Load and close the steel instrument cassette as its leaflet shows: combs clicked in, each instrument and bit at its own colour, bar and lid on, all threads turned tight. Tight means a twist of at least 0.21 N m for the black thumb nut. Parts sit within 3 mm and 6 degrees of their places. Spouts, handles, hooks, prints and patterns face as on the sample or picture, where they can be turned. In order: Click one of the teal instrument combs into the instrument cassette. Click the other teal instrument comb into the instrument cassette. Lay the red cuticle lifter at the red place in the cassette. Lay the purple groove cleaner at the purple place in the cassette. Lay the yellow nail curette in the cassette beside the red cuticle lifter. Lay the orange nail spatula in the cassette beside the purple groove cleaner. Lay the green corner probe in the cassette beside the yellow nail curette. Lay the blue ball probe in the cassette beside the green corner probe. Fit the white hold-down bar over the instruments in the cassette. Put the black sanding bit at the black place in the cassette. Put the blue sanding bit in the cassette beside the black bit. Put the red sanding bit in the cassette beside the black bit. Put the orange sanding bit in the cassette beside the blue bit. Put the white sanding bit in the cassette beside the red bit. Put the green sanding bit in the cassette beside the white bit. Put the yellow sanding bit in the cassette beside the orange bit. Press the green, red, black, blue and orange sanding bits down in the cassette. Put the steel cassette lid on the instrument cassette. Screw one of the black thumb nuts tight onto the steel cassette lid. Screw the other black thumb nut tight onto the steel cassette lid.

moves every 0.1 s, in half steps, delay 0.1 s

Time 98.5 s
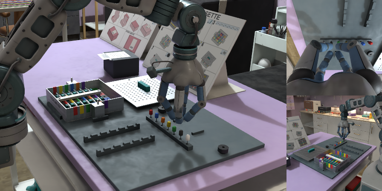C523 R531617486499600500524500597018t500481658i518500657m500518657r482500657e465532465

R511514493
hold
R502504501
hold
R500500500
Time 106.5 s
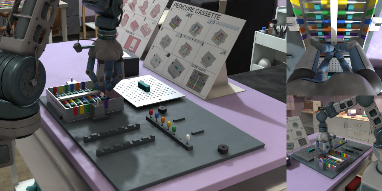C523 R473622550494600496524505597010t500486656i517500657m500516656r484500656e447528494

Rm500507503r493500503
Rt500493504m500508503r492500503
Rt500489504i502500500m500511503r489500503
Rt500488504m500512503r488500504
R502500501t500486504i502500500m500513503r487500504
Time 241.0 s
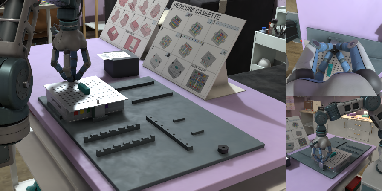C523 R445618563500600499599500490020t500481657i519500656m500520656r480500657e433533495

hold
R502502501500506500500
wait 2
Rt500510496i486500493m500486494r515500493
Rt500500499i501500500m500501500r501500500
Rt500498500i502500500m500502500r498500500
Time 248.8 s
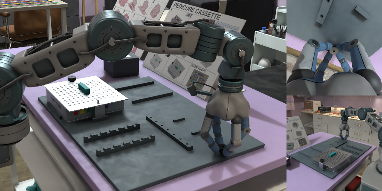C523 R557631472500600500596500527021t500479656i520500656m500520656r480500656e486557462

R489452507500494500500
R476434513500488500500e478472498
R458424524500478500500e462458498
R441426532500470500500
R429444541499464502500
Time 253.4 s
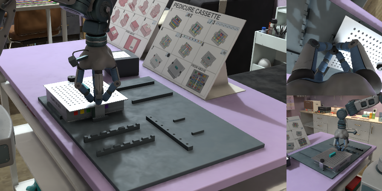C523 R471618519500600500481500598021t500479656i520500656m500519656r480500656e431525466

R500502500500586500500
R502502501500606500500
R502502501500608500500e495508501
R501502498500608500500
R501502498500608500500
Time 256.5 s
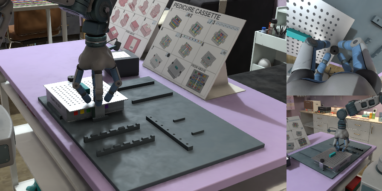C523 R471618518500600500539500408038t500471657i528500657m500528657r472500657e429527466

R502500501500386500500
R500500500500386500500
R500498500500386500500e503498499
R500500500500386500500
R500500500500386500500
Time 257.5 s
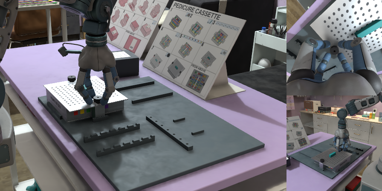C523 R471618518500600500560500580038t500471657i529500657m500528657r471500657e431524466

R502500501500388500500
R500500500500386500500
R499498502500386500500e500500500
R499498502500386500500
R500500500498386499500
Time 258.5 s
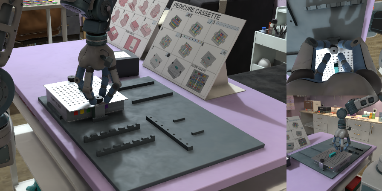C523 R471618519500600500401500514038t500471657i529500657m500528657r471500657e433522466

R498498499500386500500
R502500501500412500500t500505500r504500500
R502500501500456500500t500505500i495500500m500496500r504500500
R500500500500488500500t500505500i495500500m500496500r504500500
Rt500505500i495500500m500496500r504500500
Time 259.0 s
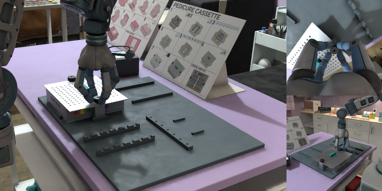C523 R472617519500600500416500445026t500478658i522500657m500523657r477500657e433522466

Rt500500499i499500500m500496500r505500500
R498500499500508500500t500502499m500500501r501500500
R498500499500546500500t500505498i494500497m500496498r504500498
R500500500500588500500t500506498i493500497m500495497
R500500500500610500500i493500497r505500497e496506500
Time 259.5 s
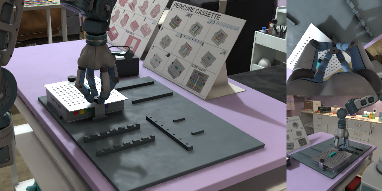C523 R472617519500600500403500475022t500480658i521500657m500521657r479500657e433522466

R500500500500614500500i493500497m500495498
R498500499500614500500t500506498i492500497m500494498r506500498
R500500500500614500500m500493497r506500497
R500500500500614500500e496506500
R500500500500614500500
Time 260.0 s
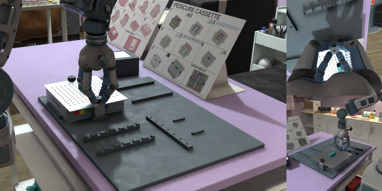C523 R472618519500600500422500563022t500480658i520500657m500521657r480500657e432523466

R500500500502614501500i492500496
R500500500502614501500
R500500500500614500500
R499500502500614500500e495508501
R500500500502614501500
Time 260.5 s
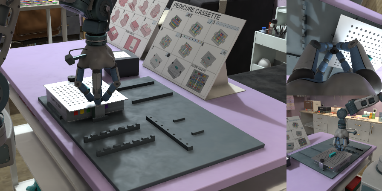C523 R472618519500600500515500599022t500480658i520500657m500521657r479500657e431524466

R500500500502614501500
R500500500500614500500
R500498500500616500500
R500500500500616500500e496506500
R500500500502614501500
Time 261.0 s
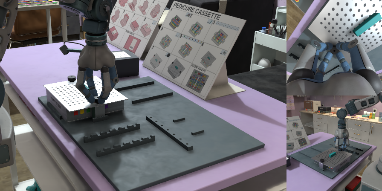C523 R471618519500600500593500536022t500480658i520500657m500521657r480500657e431525466

R500500500500614500500
R500500500500614500500
R500500500500614500500e493508500
R500500500501614498500
R500500500500614500500
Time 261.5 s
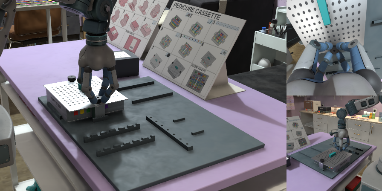C523 R471618519500600500579500438022t500480658i520500657m500521657r480500657e430526466

R500500500500614500500
R500500500500614500500e493506500
R500500500500614500500t500504498i494500498m501495498r504500499
R500500500500614500500t500501499i498500499m500498499r501500499
R500500500500606500500t500499500i501500500m500501500r499500500
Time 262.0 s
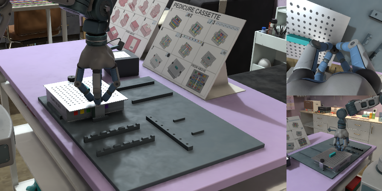C523 R471618519500600500486500401022t500480658i521500657m500521657r479500657e429527466

R498500499500568500500t500497500i503500500m500503500r497500500
R498500499500526500500t500495500i505500500m500505500r495500500
R501500498r497500500
Rt500496500i502500500m500501500r499500500
Rt500498500r499500500
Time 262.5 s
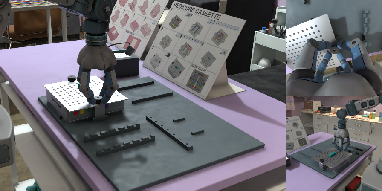C523 R471618519500600500448500415032t500475658i526500657m500526657r475500657e429527466

R500500500500486500500m500500501
R500500500500446500500m500501500r499500501e497504501
R500500500500406500500
R500500500500388500500
R501500503500386500500
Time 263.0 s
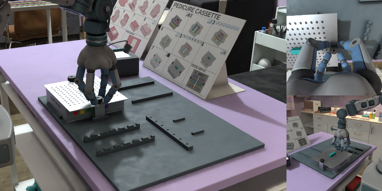C523 R471618519500600500492500400034t500473658i526500658m500526657r474500658e429527466

R500500500500386500500
R500498500500386500500
R500500500500386500500e500500500
R500500500500386500500
R498500499500386500500
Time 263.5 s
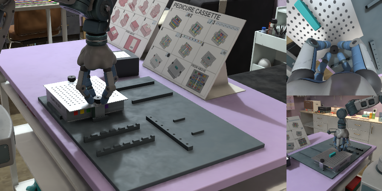C523 R472618519500600500582500443034t500473658i526500658m500526657r474500658e430526466

R500500500500386500500
R502500501500386500500
R500498500500386500500
R500500500500386500500e500500500
R500500500500386500500
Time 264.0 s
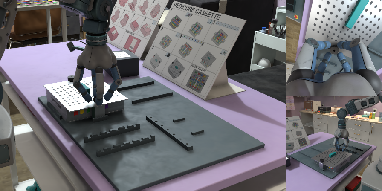C523 R471618519500600500590500543034t500473658i526500658m500526657r474500658e431524466

R500500500500386500500
R500500500500386500500
R500500500500386500500
R497500501500386500500
R500500500498386499500e499502502
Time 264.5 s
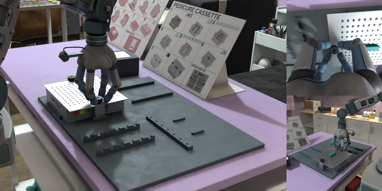C523 R471618518500600500509500600034t500473658i526500658m500526657r474500658e432523466

R502500501498386499500
R500500500500386500500
R500500500500388500500
R500500500500388500500
R498500499500386500500
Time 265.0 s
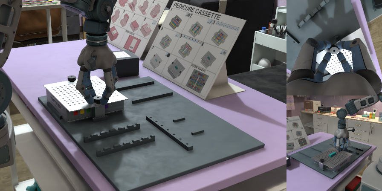C523 R472618519500600500419500558034t500473658i526500658m500526657r474500658e433522466

R500500500500386500500
R500500500501386498500t500506500i495500500m500496500r506500500e496502500
R500500500501386498500
R500498500500400500500t500506500i495500500m500496500r506500500
R501500503500440500500t500501500i495500500m500496500r501500500
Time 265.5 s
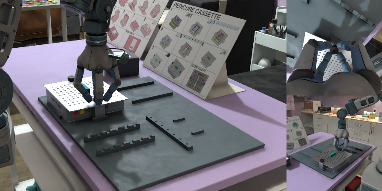C523 R471618518500600500408500460027t500478658i522500658m500523657r478500658e433522466

Ri499500500m500496500
R498500499t500503499i496500498m500497499r505500498
Rt500506498i493500497m500496498r509500497
Ri494500497r508500497
Ri494500497m500496498
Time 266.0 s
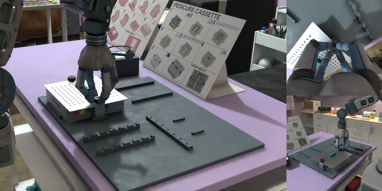C523 R472618519500600500416500445023t500479658i521500658m500521657r479500658e433522466

hold
Rt500505498
R498500499i493500497
Rm500495498
Rr508500497
Rt500506497i492500496m500494497r509500496
hold
R498500499500520500500
R498500499500564500500
R498500499499600502500
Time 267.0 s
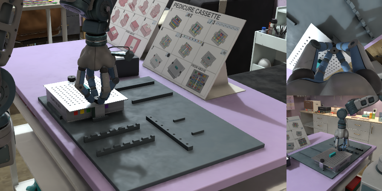C523 R471618519500600500407500463022t500480658i521500657m500521657r480500658e433522466

R498500499499614502500
R498500499500616500500e496508500
R498500499500616500500
R498500499500614500500
R500500500499614502500
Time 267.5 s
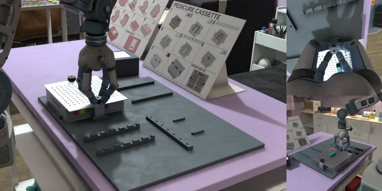C523 R471618518500600500421500561022t500480657i521500657m500521657r480500658e432523466

R499500502500614500500
R499500502500614500500e495506501
R500500500500614500500
R500500500500614500500
R500500500502614501500
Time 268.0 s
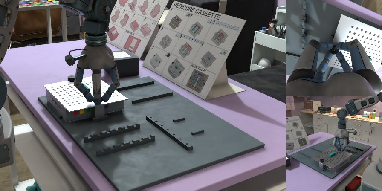C523 R471618518500600500513500599022t500480657i521500657m500521657r480500658e432524466

R500500500502614501500
R500500500500614500500e496506500
R499500502500614500500
R500500500502614501500
R502500501502614501500
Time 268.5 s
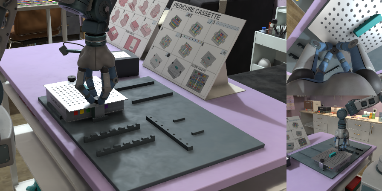C523 R471618518500600500592500539022t500480657i521500657m500521657r480500658e431524466

R500500500500614500500e495508501
R500500500500614500500
R500500500500614500500
R500500500500614500500
R500500500500614500500e493508500
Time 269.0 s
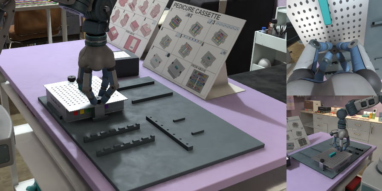C523 R471618519500600499580500440022t500480657i521500657m500521657r480500658e430526466

R500500500501614498500
R500500500501614498500
R500500500502614501500
R500500500502614501500t500503499i496499499m500497499r505499498
R500500500500616500500t500501500i499500500m500499500r501500500e493508500
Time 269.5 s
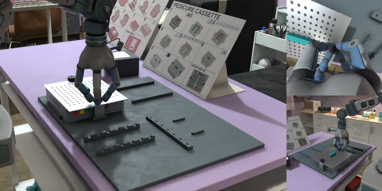C523 R471618519500600500489500401023t500480657i521500657m500521657r480500658e429527466

R500500500500594500500t500498500i502500500m500502500r498500500
R500500500500550500500t500496500i504500500m500504500r496500500
Rm500504500r496500500
Rt500497500m500502500r496500500
Rt500498500
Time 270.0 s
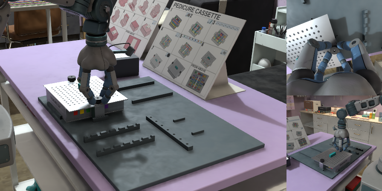C523 R471618519500600500448500415031t500475658i525500658m500525657r475500658e428528466

hold
R500500500500476500500
R500500500500430500500m500501501
R500500500500398500500
R500500500500388500500e501498498
R500500500500386500500
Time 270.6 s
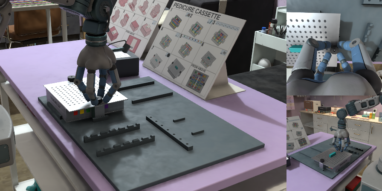C523 R471618519500600500498500400033t500474658i525500658m500526658r474500658e429527466

R500500500500386500500
R502500501500386500500
R500500500500386500500
R498500499500386500500
R500500500500386500500e498500499
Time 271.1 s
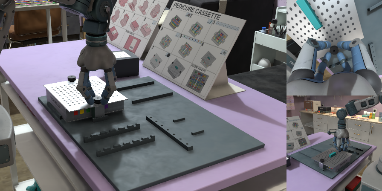C523 R471618519500600500586500448033t500474658i525500658m500526658r474500658e431525466

R500500500500386500500
R500500500500386500500
R500500500500386500500
R502500501500386500500
R500500500500386500500
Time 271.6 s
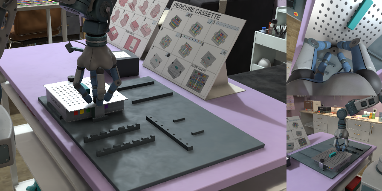C523 R471618519500600500588500548033t500474658i525500658m500526658r474500658e431524466

R500500500500386500500e500500500
R500500500500386500500
R498498499500386500500
R500500500498386499500
R500500500498386499500
